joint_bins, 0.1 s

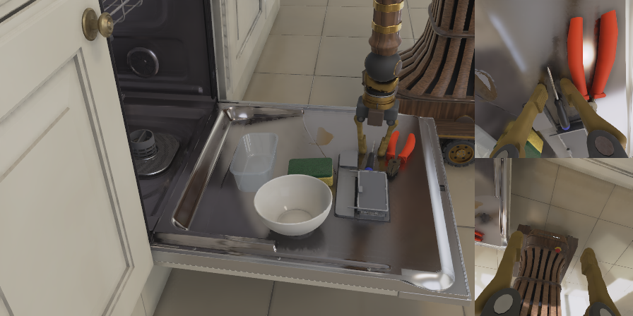R joints 107 7 63 93 106 66 -102, 430 9 328, 0 0 -100, 0 -100 0, 100. L joints 85 46 6 91 16 5 22, 264 465 15, 0 0 -100, -99 11 0, 24. Torso joints 20. Camera 337 1472 687, 20 -79 -58, -98 -20 -5

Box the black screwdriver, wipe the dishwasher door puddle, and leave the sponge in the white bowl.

128 128 128 128 128 128 128 255 128 128 128 128 128 128 128 62 128
